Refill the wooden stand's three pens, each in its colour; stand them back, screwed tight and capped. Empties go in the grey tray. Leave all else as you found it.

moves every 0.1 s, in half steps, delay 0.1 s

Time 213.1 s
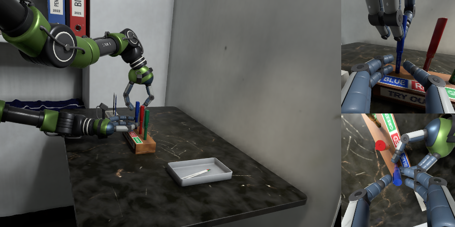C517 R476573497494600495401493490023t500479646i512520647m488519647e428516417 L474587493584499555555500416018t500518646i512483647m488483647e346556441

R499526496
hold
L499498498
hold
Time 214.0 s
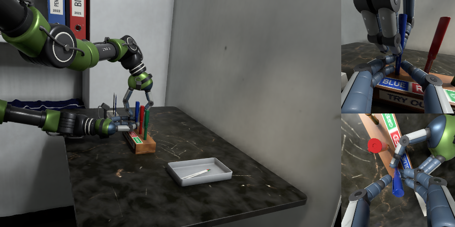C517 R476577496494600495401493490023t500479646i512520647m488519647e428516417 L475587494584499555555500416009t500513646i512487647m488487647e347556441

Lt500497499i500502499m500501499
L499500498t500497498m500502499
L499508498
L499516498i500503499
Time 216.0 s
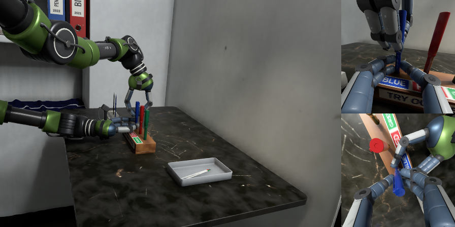C517 R476577497494600495401493490008t500487646i512513647m488512647e429514418 L475589494584499555555501416006t500511646i512488647m488488647e348556442

Ri500499500m500495500
Ri500500499m500495500
Rt500505498i500496498m500499499
Rt500507498i500493498m500499499
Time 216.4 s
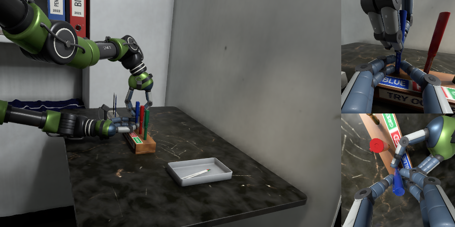C517 R476577497494600495401493490005t500487646i512512647m488506647e429514419 L475589494584499555555501416006t500511646i512488647m488488647e348556442

Rm500499499
hold
hold
Ri500492497m500499499 Lt500496498i500504498m500504498
Rt500509496i500489496m500496498 Lt500488495i500510496m500510496
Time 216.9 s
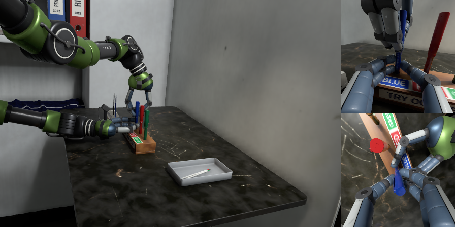C517 R476577497494600495401493490003t500489646i512512648m488506646e429514418 L475589494584499555555501416006t500511646i512488647m488488647e348556442

Rt500512494i500487494m500495497 Lt500480489i500517492m500517492
R499498498m500495498 Lt500475486i500520490m500521490
R499490498t500511495i500486494
R501482497t500510496 Lt500477487
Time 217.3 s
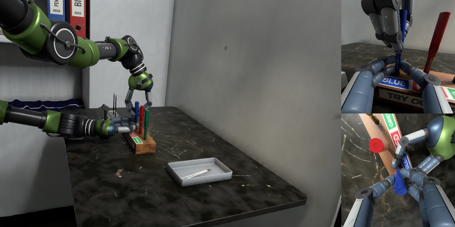C517 R476577497494600495401493490000t500491645i512512647m488501643e429515418 L475589494584499555555501416003t500510645i512489646m488489646e348556442

R501476497t500511495i500484494m500497499
R502472499t500514494i500482493m500496498
R499480498t500512495i500483493
Rt500508496i500484493m500499499
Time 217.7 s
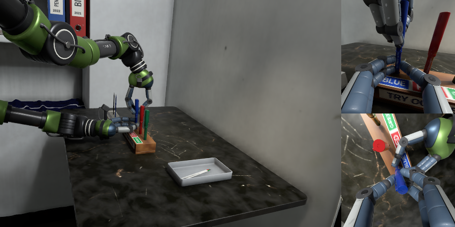C517 R476575497494600495401493490000t500492644i512512648m488500643e429515418 L475589494584499555555501416003t500509645i512489646m488489646e348556442

hold
hold
hold
R501474497t500507497i500487495m500500501
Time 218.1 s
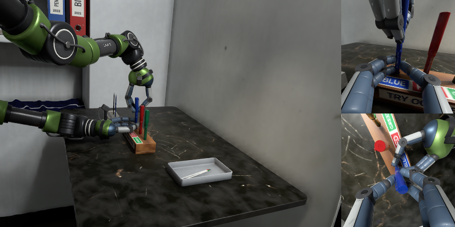C517 R476573497494600495401493490000t500491644i512512648m488501643e429515418 L475589494584499555555501416003t500509645i512489646m488489646e348556442

R501450497t500504499i500489496m500502501
R503428495t500503499i500490496m500503501
R507422487503502501500t500502500i500491497m500503501
R520436456505502503500t500501500i500493497m500504502
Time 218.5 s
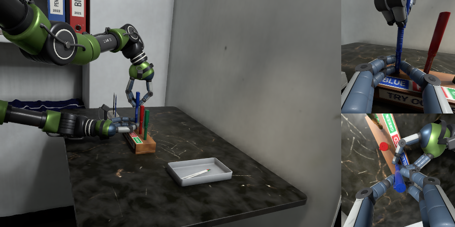C517 R476566496494600495401493490000t500490645i512512648m488503644e429515418 L475589494584499555555501416003t500509645i512489646m488489646e348556442

R536458421507502502500
R549476388509502503500
R556486371509502503500t500503499
R560490364512502505500
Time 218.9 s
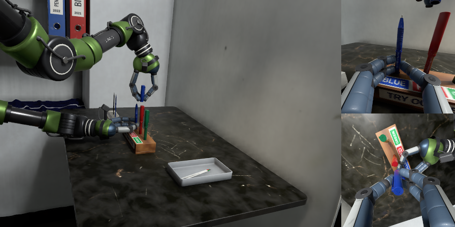C517 R483559483492600500401492491003t500489646i512511647m488506646e431526408 L475589494584499555555501416003t500509645i512489646m488489646e348556442

R561496361512502505500
R562510363512502505500
R561530369509502503500
R554562391501500502500
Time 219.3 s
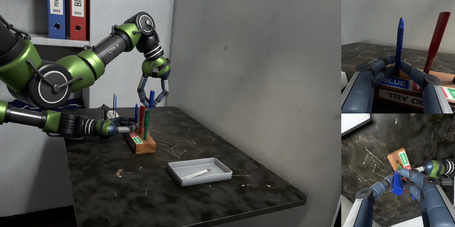C517 R491559464491599506401491491003t500489646i512511647m488506646e433535396 L475589494584499555555501416003t500509645i512489646m488489646e348556442

R547592416494498500500
R534620449487498500500
R523634474485496499500
R513634489487496498500
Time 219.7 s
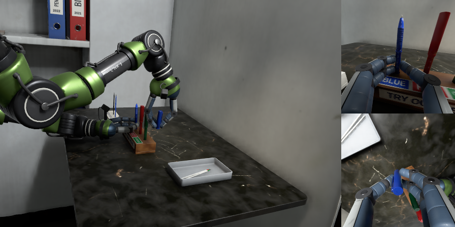C517 R498573451490599504401490491003t500489646i512511647m488506646e433542386 L475589494584499555555501416003t500509645i512489646m488489646e348556442

R507624496491498497500
R504602499495498497500
R502580499
R499558498
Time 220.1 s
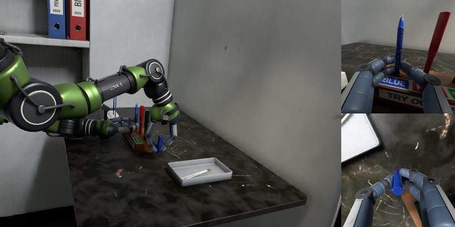C517 R499592450490600498401490490003t500489646i512511647m488506646e431543384 L475589494584499555555501416003t500509645i512489646m488489646e348556442

R499540498
R499524498
Lt500478488m500521489
R497508499
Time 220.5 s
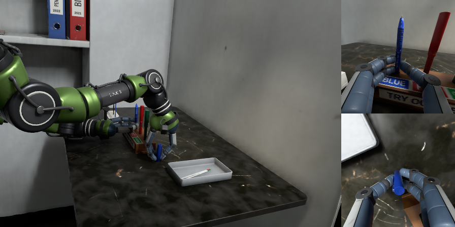C517 R500598450491600498401491490002t500490645i512512647m488506646e431543384 L475589494584499555555501416003t500509645i512489646m488489646e348556442

hold
hold
R497506499
R497504499t500501500i500494498
Ri500498500
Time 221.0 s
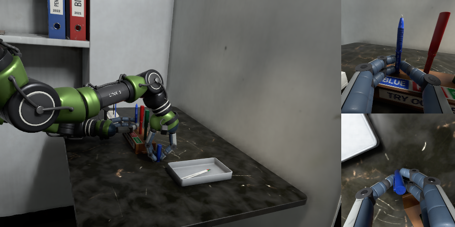C517 R500598450492600498401491490002t500490645i512512647m488506646e431543384 L475589494584499555555501416003t500509645i512489646m488489646e348556442

Rt500499500i500501500m500501500
Rt500497500i500502500m500503500
Rt500496500i500503499m500504500
Rt500494500i500504499m500505500
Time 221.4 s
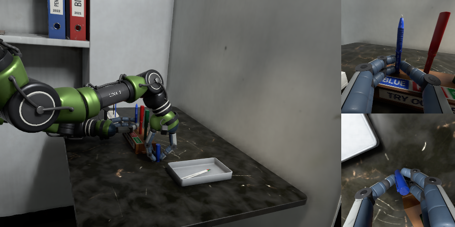C517 R500598450491600498401491490004t500490644i512515648m488508646e431543384 L475589494584499555555501416003t500509645i512489646m488489646e348556442

Rt500492501i500504499m500508500
Rt500491502i500501500
Rt500488503i500502500m500507501
Rt500485502i500504500m500507501
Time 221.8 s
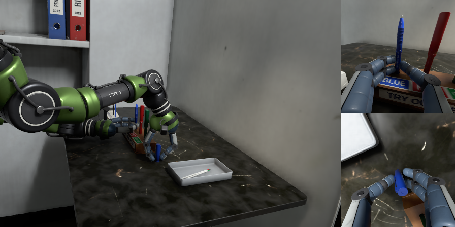C517 R499598450491600498401491490014t500485644i512518647m488515646e431543384 L475589494584499555555501416003t500509645i512489646m488489646e348556442

Rt500485502
Rt500486501
R497502499
R497480499t500492502
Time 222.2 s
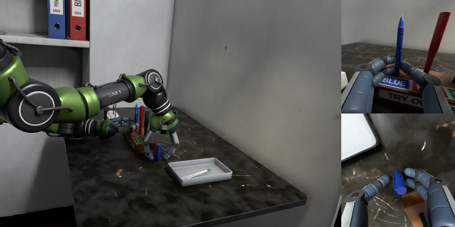C517 R499598450492600498401491489029t500474645i512521647m488521647e431543384 L475589494584499555555501416003t500509645i512489646m488489646e348556442

R499454498
R499418498t500499502
R500392500t500504500i500495500m500495500
R494376502498502492500t500514499i500494500
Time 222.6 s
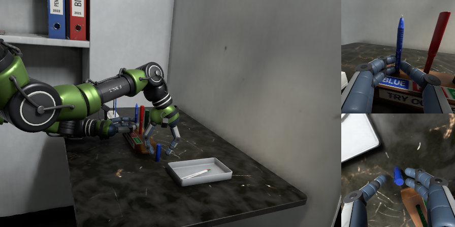C517 R499590450491600498401491490035t500469647i512522647m488521647e431543384 L475589494584499555555501416003t500509645i512489646m488489646e348556442

R490368507497502484500t500506498i500496499m500497499
R483364514494504475500t500505499i500498500m500498500
R477366526493504471500t500502500i500499500m500499500
R466386551493510473500t500505499i500497499m500497499
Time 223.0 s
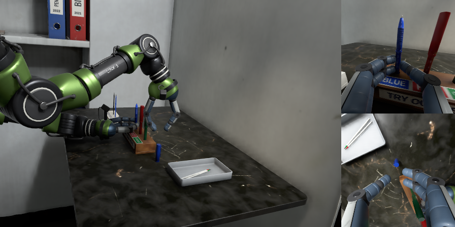C517 R498570452500600496400500491022t500477645i512517647m488517647e431542387 L475589494584499555555501416003t500509645i512489646m488489646e348556442

R453414578498514480500t500503500i500499500m500499500
R445448604501522491500t500502499i500498499m500498499
R441476617504526501500t500502500
R439498624507528508500t500501500i500499500m500500501
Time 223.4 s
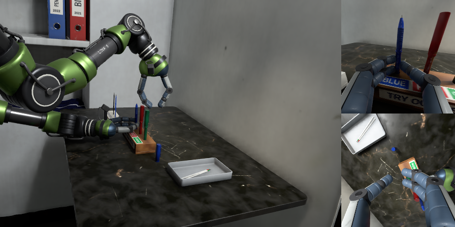C517 R492557464510599494400509499016t500481645i512515646m488515646e429537396 L475589494584499555555501416003t500509645i512489646m488489646e348556442

R439510624507526510500t500502500i500499500m500499500
R440518622509526510500
R441520617509524510500t500501500i500502500m500501500
R448518600509520508500
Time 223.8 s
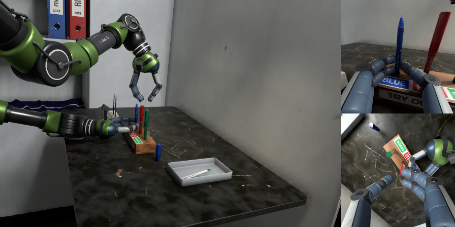C517 R483559483504600497401504513014t500483645i512514646m488514646e428526410 L475589494584499555555501416003t500509645i512489646m488489646e348556442

R460514580506516506500i500502501
R476510550
R487504525 Lt500479489i500520490
hold
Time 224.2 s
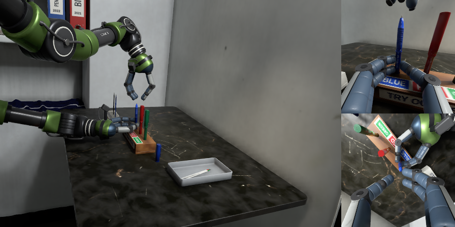C517 R477561496501600500402501522015t500483645i512516647m488515646e428514420 L475589494584499555555501416003t500509645i512489646m488489646e348556442

hold
hold
hold
R499518498499500509500 Lt500482492i500517492m500518491
R499536498497500516500 Lt500485493i500516493m500516492
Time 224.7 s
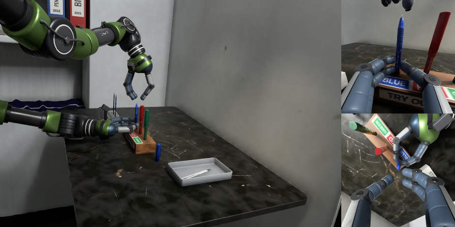C517 R477561497501600500402501522015t500483645i512516647m488515646e428512420 L475589494584499555555501416003t500510645i512489646m488489646e348556442

R501552496497500516500 Lt500486494i500514494m500515493
R499558496 Lt500491497i500510496m500511495
R499554496
R499548498 Lt500490496
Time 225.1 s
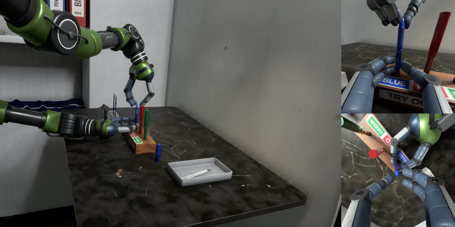C517 R477569496493600498403494522015t500483645i512516647m488515646e430509421 L475589494584499555555501416004t500511646i512489646m488489646e348556442

R499532498
hold
hold
Rt500503500i500495499m500496500
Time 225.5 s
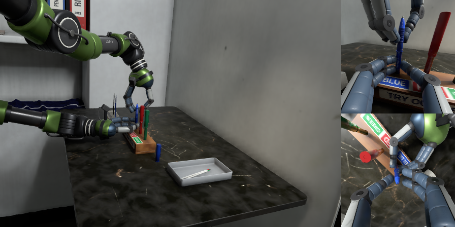C517 R476574496493600498403494522015t500483645i512516647m488515646e430508422 L475589494584499555555501416004t500511646i512489646m488489646e348556442

Rt500504500i500494499
Rm500495500
Rt500504500i500495500m500495500
Rt500504500m500495500
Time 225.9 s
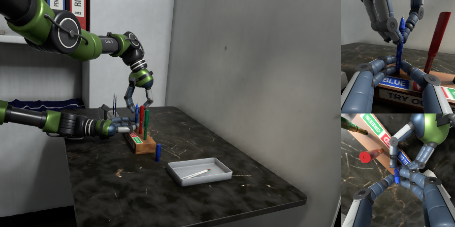C517 R476574496493600498403494522007t500487645i512511646m488511646e430509422 L475589494584499555555501416004t500511646i512489646m488489646e348556442

Rt500504500i500496500m500495500
Rt500499500i500501500m500495500
Rt500504498i500496498m500498498
Rt500509496i500493497m500496497
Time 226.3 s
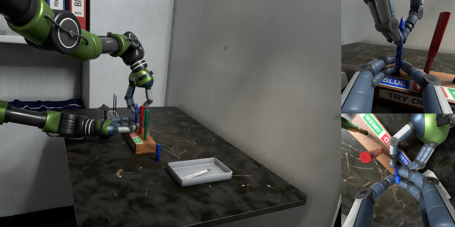C517 R476574496493600498403494522002t500488645i512510647m488505647e430509422 L475589494584499555555501416004t500511646i512489646m488489646e348556442

Rt500512494i500490496m500494496
R499498498500498500500t500511495
R499498498500486500500t500509496i500489496
R497498499500472500500i500489495
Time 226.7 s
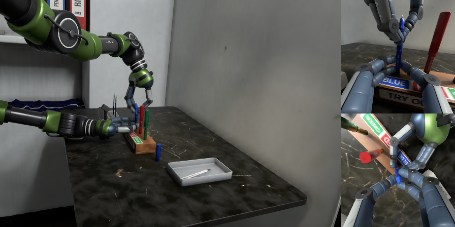C517 R477574496493600498403494522000t500491644i512509646m488501643e430509422 L475589494584499555555501416004t500511646i512489646m488490646e348556442

R497498499500460500500
R497498499500454500500
R497498499500452500500
R497498499500450500500
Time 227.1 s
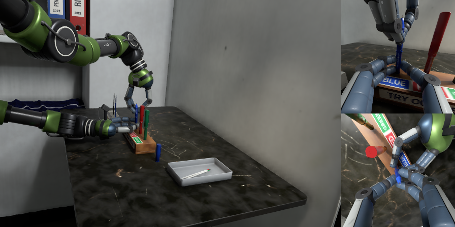C517 R476574496493600497400493502000t500491644i512509646m488501643e429513419 L475589494584499555555501416004t500511646i512489646m488490646e348556442

R497498499500450500500
R497498499500450500500
R497498499502452499500
R497498499502454499500
